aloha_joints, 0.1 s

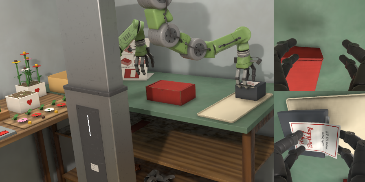R joints 19 11 37 50 150 106 -49, 598 -360 98, 21 -1 -98, -98 5 -21, 63, tips 18 -40 147, 18 39 147, -18 40 147, -18 -40 147. L joints 1 -21 53 84 132 133 -41, 476 199 150, 17 -1 -98, 97 15 17, 90, tips 18 53 147, 18 -53 147, -18 -53 147, -18 53 147. Torso joints 766. Base. Camera -1084 -1077 629, 72 63 -29, 63 -77 -9
[0.012, -0.367, 0.918, 1.459, 2.299, 2.318, -0.708, 0.72, 0.018, 0.053, 0.147, 0.018, -0.053, 0.147, -0.018, -0.053, 0.147, -0.018, 0.053, 0.147, 0.330, 0.197, 0.650, 0.879, 2.615, 1.843, -0.858, 0.50, 0.018, -0.040, 0.147, 0.018, 0.039, 0.147, -0.018, 0.040, 0.147, -0.018, -0.040, 0.147, 0.766, 0.000, 0.000, 0.000]

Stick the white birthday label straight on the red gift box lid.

[0.011, -0.367, 0.918, 1.459, 2.299, 2.318, -0.708, 0.72, 0.018, 0.053, 0.147, 0.018, -0.053, 0.147, -0.018, -0.053, 0.147, -0.018, 0.053, 0.147, 0.330, 0.193, 0.661, 0.884, 2.607, 1.861, -0.866, 0.43, 0.018, -0.035, 0.147, 0.018, 0.034, 0.147, -0.018, 0.034, 0.147, -0.018, -0.035, 0.147, 0.766, 0.000, 0.000, 0.000]
